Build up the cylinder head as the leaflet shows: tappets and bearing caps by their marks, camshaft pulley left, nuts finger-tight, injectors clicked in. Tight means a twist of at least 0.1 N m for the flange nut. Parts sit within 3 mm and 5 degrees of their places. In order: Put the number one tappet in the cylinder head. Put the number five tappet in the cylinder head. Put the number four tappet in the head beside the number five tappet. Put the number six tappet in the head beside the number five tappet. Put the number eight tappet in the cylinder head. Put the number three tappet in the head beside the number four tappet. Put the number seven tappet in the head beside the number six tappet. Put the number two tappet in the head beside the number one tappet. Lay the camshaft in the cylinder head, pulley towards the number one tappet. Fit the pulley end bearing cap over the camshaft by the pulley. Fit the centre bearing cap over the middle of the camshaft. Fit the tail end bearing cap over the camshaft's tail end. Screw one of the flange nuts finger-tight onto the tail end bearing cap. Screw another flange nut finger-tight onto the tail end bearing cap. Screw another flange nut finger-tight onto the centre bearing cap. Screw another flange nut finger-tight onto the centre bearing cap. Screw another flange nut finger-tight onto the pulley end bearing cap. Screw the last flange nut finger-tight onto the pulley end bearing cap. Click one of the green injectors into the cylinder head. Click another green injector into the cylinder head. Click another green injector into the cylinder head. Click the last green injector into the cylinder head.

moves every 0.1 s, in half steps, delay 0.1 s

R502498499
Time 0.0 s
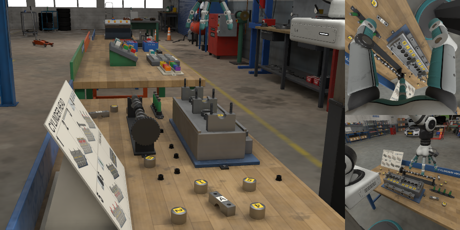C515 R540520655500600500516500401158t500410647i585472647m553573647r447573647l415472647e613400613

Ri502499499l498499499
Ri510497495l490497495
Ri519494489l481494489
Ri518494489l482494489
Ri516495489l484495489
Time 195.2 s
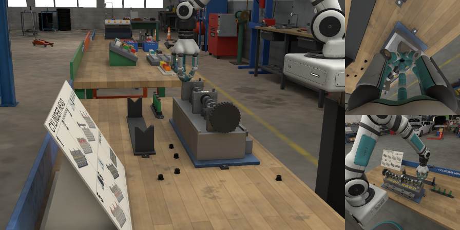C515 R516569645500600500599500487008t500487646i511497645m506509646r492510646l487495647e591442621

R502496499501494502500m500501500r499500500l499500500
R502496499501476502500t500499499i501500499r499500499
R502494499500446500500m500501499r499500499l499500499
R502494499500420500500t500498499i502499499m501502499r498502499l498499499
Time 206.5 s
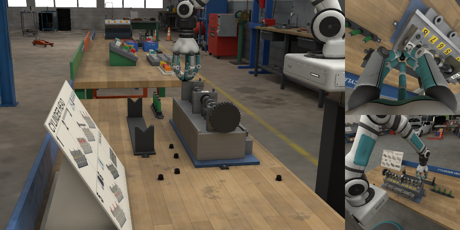C515 R516568645500600500490500400021t500482646i518494646m511514646r489515646l483494646e592442621

R503498501500392500500
R502498499500400500500
R500498500501436502500
hold
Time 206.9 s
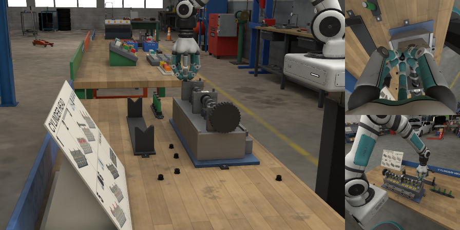C515 R516568645500600500563499422021t500482646i518494646m511514646r489515646l483494646e592442621

hold
hold
R503502501500498500500t500503500i497501500m498498500r502497500l503501500
R503504501500496500500t500504500i496501500m497497500r503496500l504501500
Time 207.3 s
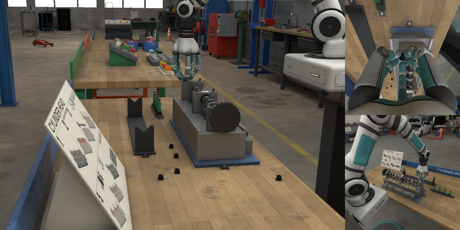C515 R516568645500600500571500429021t500482646i518494646m511514646r489515646l483494646e592442621

R502504499500500500500t500504500i495501500l504501500
R502502499500506500500t500504500i495501500m497497500r503496500l505501500
R502500499500522500500t500504500i495502500m497497500r500499500l504501500
R503498501500542500500t500499500i497501500m497496500l503501500
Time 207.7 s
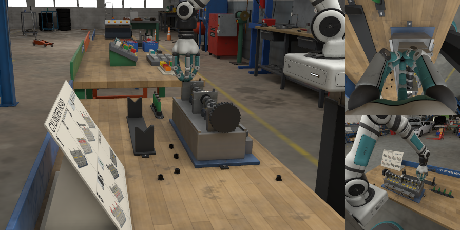C515 R516569645500600500571500429013t500486646i513495647m509512646r492512647l486495647e591442621

R503500501500570500500t500503498i494502496m497496497r504494496l505502496
R502500499500592500500t500509495i487505491m492490492r509487491l513504491
R502500499500604500500t500513492i482507487m489486487r512483487l518506487
R502498499500606500500t500513492i481507487m488485487r513483487l519506487
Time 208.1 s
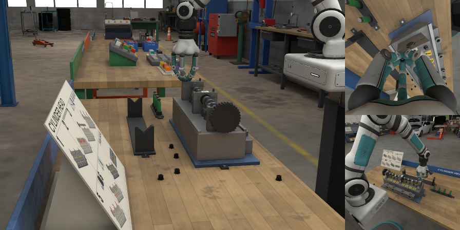C515 R516570645500600500520500402010t500488646i511495646m508510646r492510646l488496646e591442621

R502498499500606500500t500514491i480508485m486484486r514482485l520507486
R502496499500606500500t500513492m486485487
R502496499500606500500
R502496499500606500500i481509486
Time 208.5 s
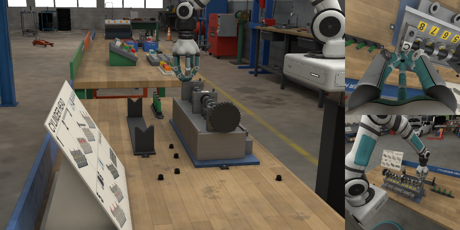C515 R516570645500600500445500416008t500489645i510495646m509508645r492510646l489496645e591442621

R502496499500606500500
R502496499500606500500
R503496501500606500500m485486487l520506487
R503498501500606500500
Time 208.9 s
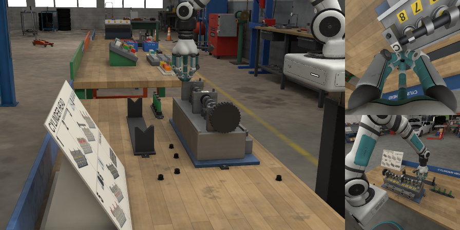C515 R516570645500600500404500470008t500489645i510495646m509508645r492510646l489496645e591442621

R502498499500606500500
R502496499500606500500
R503498501500606500500
R503498501500606500500i482511486m483487487l520503487
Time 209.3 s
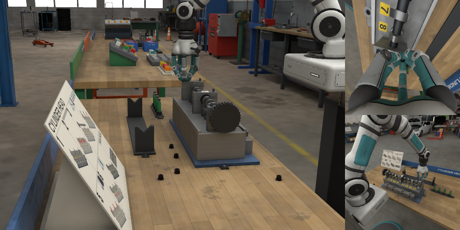C515 R516570645500600500416500555009t500489645i510494646m510508646r494511646l489498645e591442621

R500496500500606500500
R500496500501600502500t500514491i483515486m480489487r508480486l520499488
R501496502501588502500i484516487r506479487l521495488
R503496501498566501500i485518487m482490488r505478487l522492488
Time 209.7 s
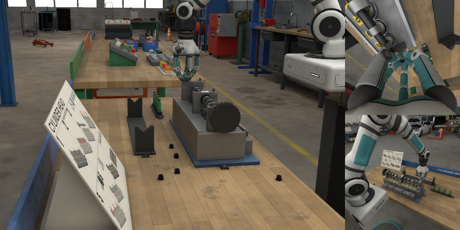C515 R516570645500600500476500597007t500489645i509493645m509507645r498512645l488503645e591442621

R504496501498534501500i484514487m483491488r504478487l523490487
R504496501500510500500t501514491m482492489l524489487
Rt501515491r503478487l524488487
hold
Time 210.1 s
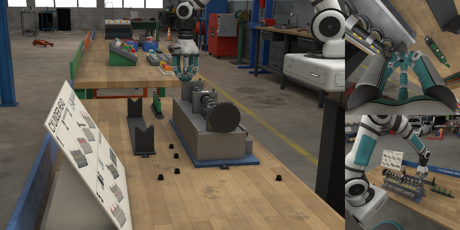C515 R515570645500600500498500600007t500488646i510496645m508507645r497511645l487501646e591442621

Rt500509495i490506493m492494494r504489493l515494493
Rt500501499i499501499m500499499r501499499l502500499
R506496498t500500499i501500500m501500500r500501500l500501500
R504494499t500500499m500501500l499500500
Rt500500499i500500499r499500499
Rt500499500i500500499m499501499r498500499l499499499
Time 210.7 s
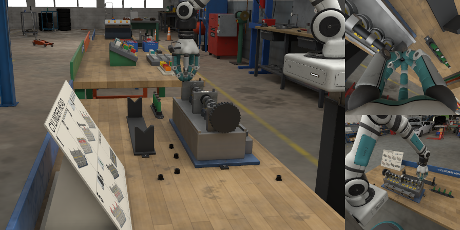C515 R516569645500600500498500600011t500486646i513496646m510508646r497513646l486502646e591442621

R502496499t500496500i503499499m501503499r497503499l496497499
R502494499t500496500m501503499r497503500
Rm501503499
Ri503499501m501503501r496501501l498497501
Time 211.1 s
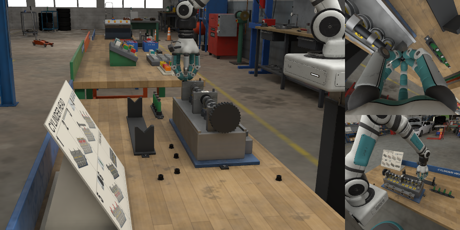C515 R516569645500600500498500600016t500483646i515495645m511511645r495515645l483500645e591442621

Rt500499501m501503502r496500501l499496501
Ri502500501m500503502r496500501
Ri502500501l500497501
R503500501t500502501i498501501m498499501r500498501l502499501
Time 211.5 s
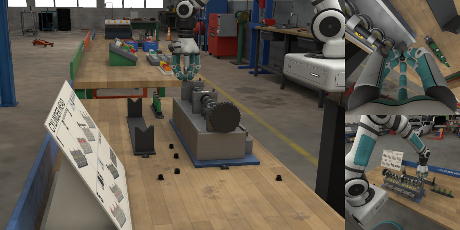C515 R516569645500600500498500600021t500481646i517494646m511514646r490516646l482496646e591442621

R503504501500496500500t500505500i496501500m497497500r502496500l504500500
Rt500505500i495502500m497496500l505501500
R502502499500500500500t500506500i495502500m496495500r503495500l505501500
R502500499500512500500t500505500i495502500m497496500r503496500l505501500
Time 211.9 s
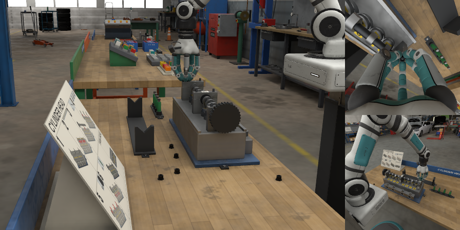C515 R516569645500600500496500600014t500486647i514495647m509512647r491512646l485495647e591442621

R502500499500530500500t500502500i495502500m499499500r500499500l505502500
R503500501500552500500t500504497i495502497m496496497r503496497l505502497
R503502501500578500500t500510493i487505491m490488491r508488491l513504491
R503502501500594500500t500516490i479508484m485481484r513481485l521505485
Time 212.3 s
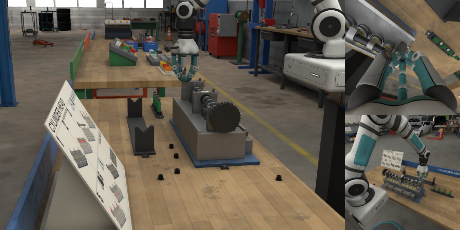C515 R516569645500600500525500597011t500487647i512495648m509510647r492511647l487497647e591442621

R504500501500600500500t500518489i476510482m483480482r514480484l523505484
R504498501500600500500i477513482r512480485l523502485
R504498501500602500500i478516482m480483482r510479485l523498485
R503498501500598500500i479520482m478485482r507478486l523495486
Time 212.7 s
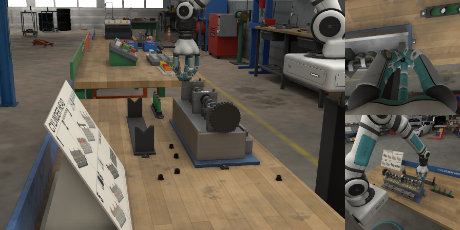C515 R516570645499600500583500556009t500488646i510489647m513506647r498512645l488502645e591442621

R503498501499588498500i478516482m479484483r508479485l522499485
R503498501499566498500i478517483
R505498502499534498500m476487484r503477487l521499487
Ri479518483m475489484r501475486l519502488
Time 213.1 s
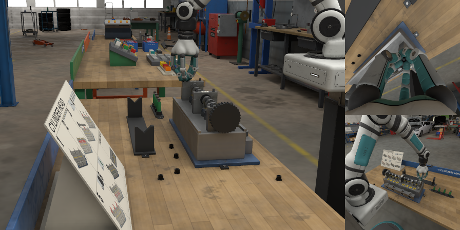C515 R515570644499600500600501504011t500489646i510487647m515500645r504514644l491502643e591442621

Rm478492487r499475486
Rr499474486
R506496504t500509495i487508492m488494494r503488493l511501494
Rt500501500i499501500m499500500r500499500l501500500
R506494504t500499500i501500500m500501500r499500500l500499500
R506494504r499501500l500499499
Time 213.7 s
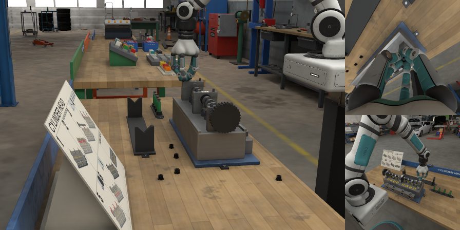C515 R515570644499600500600501502012t500489646i511486647m515500645r505515644l490503644e591442621

R503494503t500500499m500501500r499501500l500500499
Rt500500498i499500498r499502500l500501498
R503496503t500498499i502499499m503504500r497504501l497500499
R503494501t500496500i504502499m500510501r491503502l494495500
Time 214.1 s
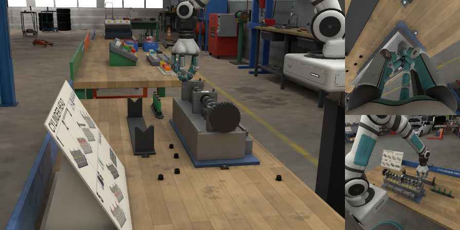C515 R516569644500600500600500502014t500486647i513486648m515501645r504515644l487501645e591442621

Rt500496500i504505499m498511501r489501502l493493501
Rt500497500i503507500m496510502r489499502l495494502
Rt500498500i502506500m497506501r493499501l499497502
Rm498504501r496499501
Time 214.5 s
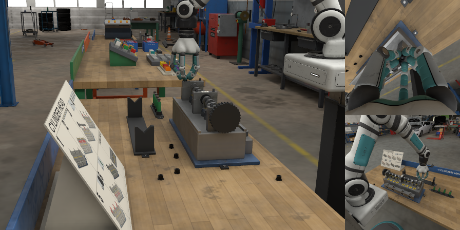C515 R516569645500600500600500502020t500482646i517490647m514512646r494517646l481496645e592442621

hold
R502490499500498500500i500501500r498500500
R501474497500494500500
R498466482500482500500
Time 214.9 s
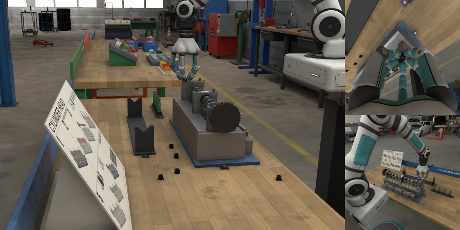C515 R516568644500600500600500503023t500481646i519493647m511515646r489516647l482495647e592442621

R493474451500466500500l500499500
R490490425499446498500
R486504409499430496500
R485514406499420496500
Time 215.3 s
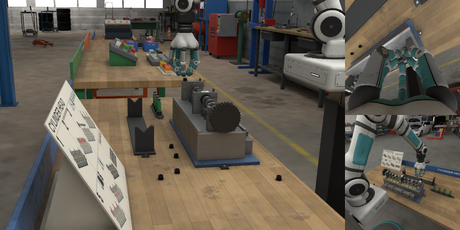C515 R514563635501600500596499527023t500481646i519494647m511515646r489516646l482494647e594440617

R484518410499414496500
R487518417497412497500
R488518421497414497500
R489518423497414497500
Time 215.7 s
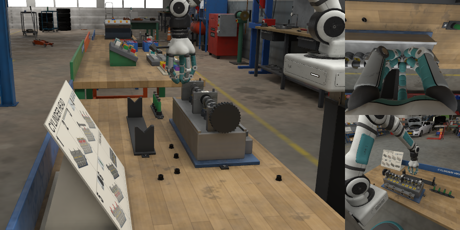C515 R511567616504600501562497578023t500481646i519494647m511515646r489516646l482494647e589442610

R487518424495414498500
R487518424494414496500
R488522426494414496500
R488528426494414496500
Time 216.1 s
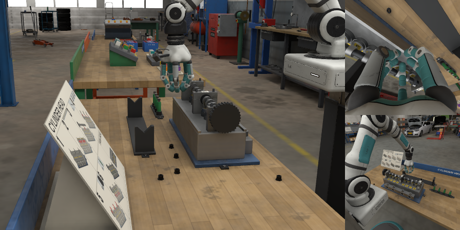C515 R508571599506600501503498600023t500481646i519494647m511515646r489516646l482494647e584446603

R488534426492414496500
R488546426492416496500
R490562431492418496500
R493576445492426496500
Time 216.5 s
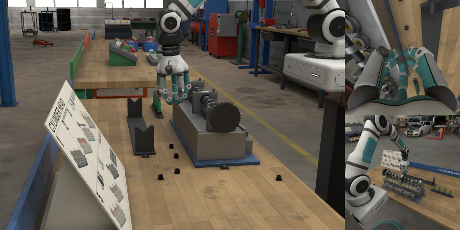C515 R505579582509600502442504582023t500481646i519494647m511515646r489516646l482494647e577452596

R495584468493440498500
R499578485496460499500
R501556497497482499500
R501532502
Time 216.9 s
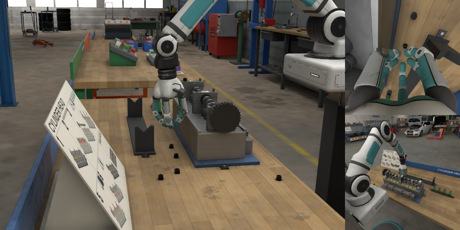C515 R503595574510599502414508551023t500481646i519494647m511515646r489516646l482494647e568463590

R501512502
hold
hold
hold
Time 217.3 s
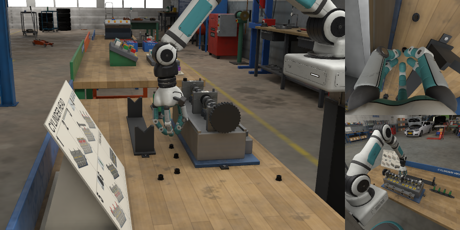C515 R503601573511599502412509547023t500481646i519494647m511515646r489516646l482494647e566466590

hold
R501498504
R499498504
hold
R501498504
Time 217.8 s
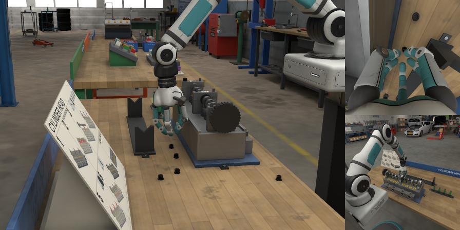C515 R503601574511599502412509547023t500481646i519494647m511515646r489516646l482494647e566466590

hold
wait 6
R501514502
R501528502
R501534502
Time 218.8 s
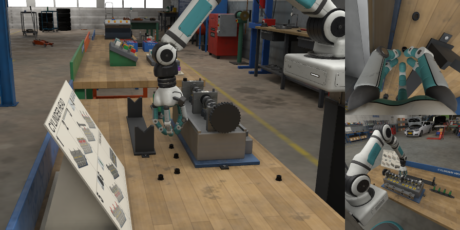C515 R503602574511599502412509547023t500481646i519494647m511515646r489516646l482494647e566467590

R501532502
R501528502
R501524502
R501518502
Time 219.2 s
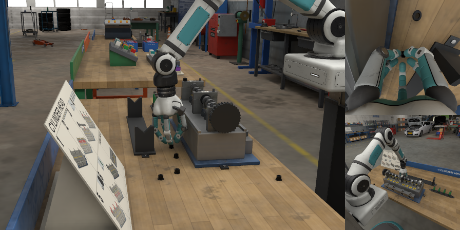C515 R503609574511599502412509547023t500481646i519494647m511515646r489516646l482494647e563471589

R503516501
hold
hold
hold
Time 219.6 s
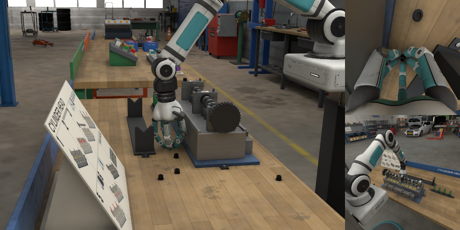C515 R503613574511599502412509547023t500481646i519494647m511515646r489516646l482494647e561473589

Rt500501500i498501500m499499500r501499500l501501500
Rt500505500i495502500m497497500r503496500l504502500
Ri495502500m497496500
Rt500505500i494502500m497496500r503496500l505502500
Rt500505500i494502500m497496500r503496500l505501500
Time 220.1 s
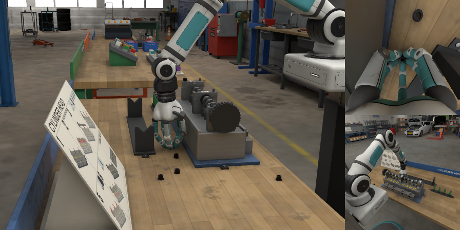C515 R503613574511599502412509547018t500483646i516495647m510514647r490514647l484495647e561473589

Rt500505500m497496500r503496500l505501500
Rt500502499i496501498m498497498r502497498l504501498
Rt500505496i491503493m495493494r505493494l509503494
Rt500508494i486504490m492489491r508489491l513504491
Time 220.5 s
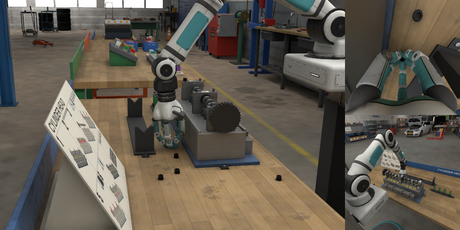C515 R503613574511599502412509547012t500487648i512496648m508511648r492512648l487496648e561473589

Rt500509494i486505491m492489492l513504491
R501494502
R501478502i487504492m493490493
R501454504
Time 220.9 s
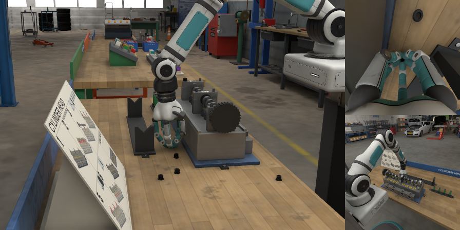C515 R503613574511599502412509547009t500488646i512497646m507510646r493511646l488497646e561473589

R501424504l512503493
R503404503498496501500
R506394511496478501500
R510396522497454503500
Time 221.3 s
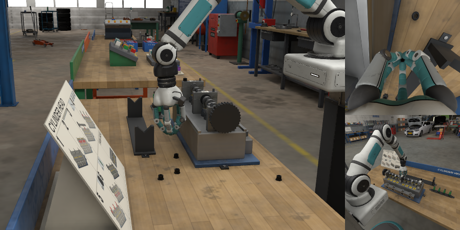C515 R503598574510599501412508546009t500488646i512496646m507510646r493511646l488497646e567464590

R517406541495434504500
R523418558492422503500
R527434569494414502500
R530448572495412504500
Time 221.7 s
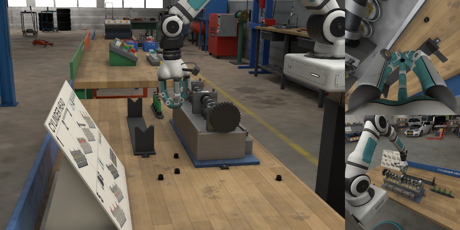C515 R506578582507600501400507503009t500488646i512496646m507510646r493511646l488497646e579450596

R530460572496412506500
R530466572498412505500
R530470572499410504500
R530472570499410504500
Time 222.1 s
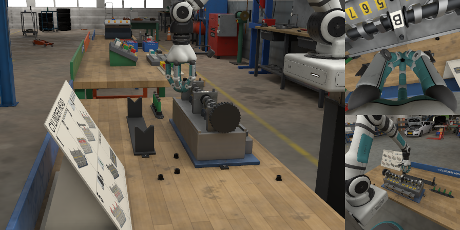C515 R512569597502600501419502441009t500488646i512496646m507510646r493511646l488497646e590442603

R528474571499414504500m494489493r506490493l512502493
R527476569502416506500
R529476568502414506500
R530474570504414505500
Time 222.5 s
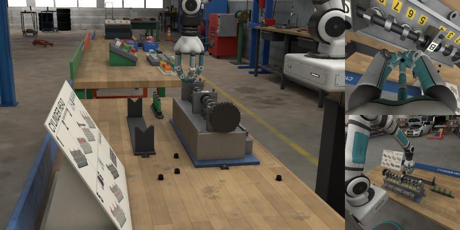C515 R518564612498600500470499404009t500487646i512496646m507510646r493510645l488496646e598437609

R530474572504416505500
R530474572504418505500
R532474576506422504500
R533474579506424506500
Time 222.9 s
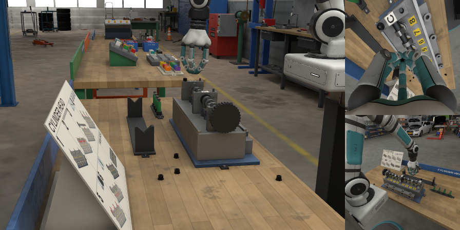C515 R524558627494600499532501405009t500487646i512496646m507510646r493510645l488496646e607433612

R533478579506430506500
R533492573506442504500
R525508557505458502500
R514524531504476501500
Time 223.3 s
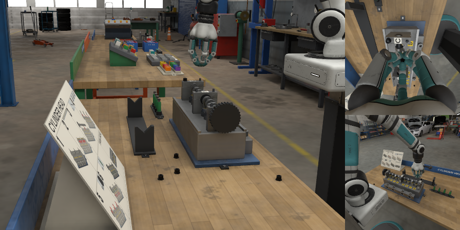C515 R531555643490599499573507432009t500487646i512496646m507510646r493510645l488496646e614432615

R504526511502490499500
R503516501
hold
Ri486503491r506491494l512501493
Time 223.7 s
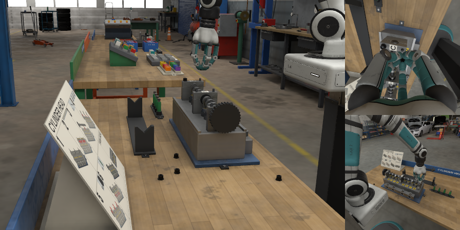C515 R532559647490599499580508441009t500487646i512496646m507510646r493510645l488496646e611432617

hold
hold
hold
hold
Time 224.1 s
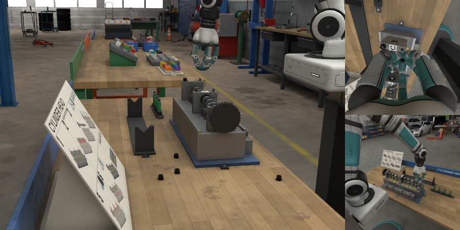C515 R532559647490599499580508441009t500487646i511496646m507510646r493510645l488496646e611432617

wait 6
R496512499
R491526499
R494534500
R498530501
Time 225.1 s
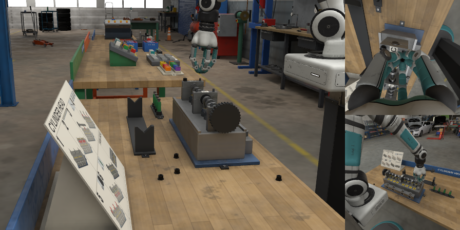C515 R531563647490599499580508441009t500487646i511496646m507510646r493510645l488496646e609433618

R503524501
R503516501501498502500
R502510499
R502504499500502500500
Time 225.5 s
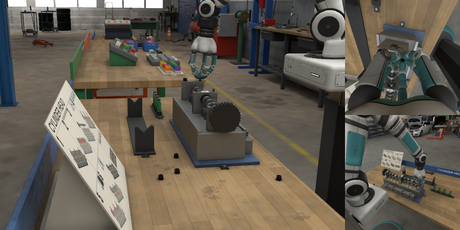C515 R531568647490599499581508442009t500487646i511496646m507510646r493510645l488496646e605435620

R500502500500508500500
R500500500498518501500
R502500499496538499500
R502500499494558496500
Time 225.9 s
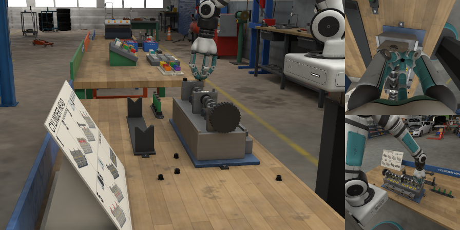C515 R531568647490599500574508434009t500487646i511496646m508509646r493510645l487496646e605435620

R500500500494578494500t500509495i487504493r504491495l513502493
R502500499492592495500
R502500499492598496500
R502500499494598496500i488506493m492492494r503490495l514501493
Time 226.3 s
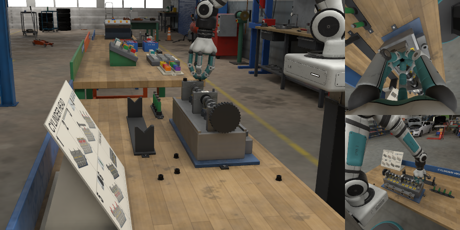C515 R531568647493600500533502406009t500487646i511495646m508508645r494511645l487496646e604436620

R502500499495598493500
R500500500495600493500
R500500500496600495500
R502500499499600496500
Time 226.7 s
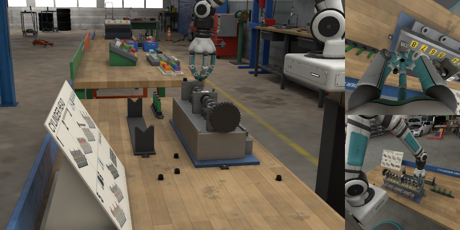C515 R531568647497600500461499408009t500487646i511495646m508509646r493511646l487496646e602436620

R501500497499600496500t500509495m492491493r503489494l514500493
R501500497499600496500
R502500499497602499500
R502500499498604501500
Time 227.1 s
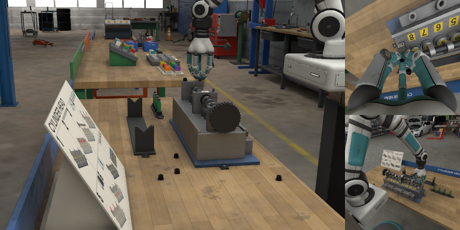C515 R531568647500600500406500467009t500487646i511496646m507509646r492510646l487495646e601437620

R502500499500604500500
R502500499500604500500
R501500502500604500500m492492493r504488493l513505492
R503500501498604501500
